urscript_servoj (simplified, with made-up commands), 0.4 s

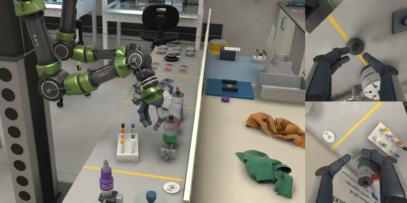R joints 0 5 113 -22 -84 -149, 532 -264 1011, 0 0 -100, -82 58 0, 24, tips 0 -21 146, 12 20 146, -12 20 147. L joints 4 -18 114 -30 -69 -130, 393 293 886, 0 0 -100, 65 76 1, 29, tips 0 24 146, 12 -23 146, -12 -22 146. Torso joints 737. Base. Camera 707 -1334 1622, -14 89 -43, 98 18 3
right: servoj([0.0069, 0.0904, 1.9654, -0.3767, -1.4576, -2.6069])
right: rq_move(206)
right: set_thumb([0.000, -0.021, 0.146])
right: set_index([0.012, 0.020, 0.146])
right: set_middle([-0.012, 0.020, 0.147])
left: servoj([0.0640, -0.3123, 1.9895, -0.5250, -1.1958, -2.2624])
left: rq_move(196)
left: set_thumb([0.000, 0.024, 0.146])
left: set_index([0.012, -0.023, 0.146])
left: set_middle([-0.012, -0.022, 0.146])
set_torso([0.737])
set_base([0.000, 0.000, 0.0000])

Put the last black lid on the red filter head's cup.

right: rq_move(207)
right: set_index([0.012, 0.020, 0.147])
left: servoj([0.0713, -0.3096, 1.9441, -0.5267, -1.1579, -2.2472])
left: rq_move(221)
left: set_thumb([0.000, 0.017, 0.144])
left: set_index([0.012, -0.019, 0.145])
left: set_middle([-0.012, -0.019, 0.145])
set_base([0.000, 0.000, -0.0001])
